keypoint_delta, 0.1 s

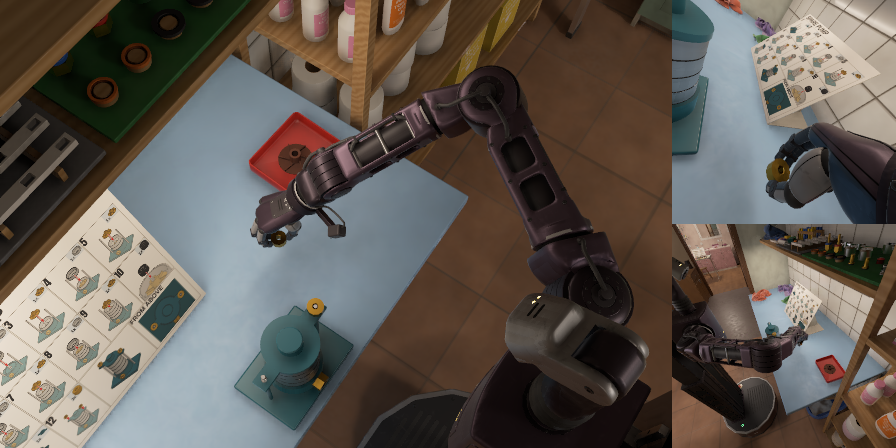R -93 1203 512, 0 100 0, -98 0 -20, 21, tips 14 22 104, 20 57 105, 5 56 105, -9 35 47, -18 35 43. Base. Camera 1305, 1 91 41, 100 -1 0

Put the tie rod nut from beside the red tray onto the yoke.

R499482475484499502516499499t501511497i499493498m500495498r500500500l500500500 B500500500
